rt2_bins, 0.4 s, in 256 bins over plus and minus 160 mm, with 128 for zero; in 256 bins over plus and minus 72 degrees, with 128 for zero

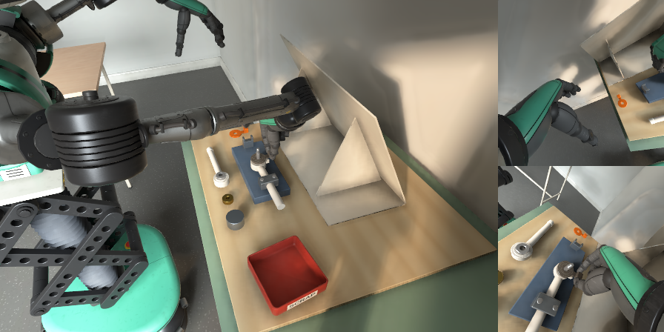R 553 -307 73, -1 0 -100, 16 99 0, 1, tips 15 36 124, 16 60 125, 6 44 70, -10 40 62, -21 40 56. L 496 -41 261, 0 0 -100, -100 0 0, 96, tips 15 12 123, 21 -106 124, 4 -106 125, -13 -107 122, -28 -104 102. Camera 268 -786 533, 31 67 -67, 89 -46 -5

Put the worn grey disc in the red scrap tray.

0 127 126 154 128 128 128 255 128 128 128 128 128 128 128 128 125 128 129 126 127 129 126 128 128 128 128 128 128 0 128 128 128 128 128 128 128 128 128 128 128 128 128 128 128
